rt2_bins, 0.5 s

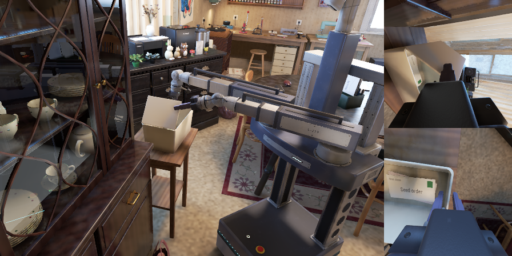R 326 -758 118, 10 -1 -99, -73 -69 -6, 23. L 447 -496 271, 62 -70 -35, 24 -26 94, 0. Camera 1079 676 885, -47 -74 -48, -86 51 5

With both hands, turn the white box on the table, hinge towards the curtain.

0 127 128 128 136 136 128 255 96 101 95 140 177 87 253
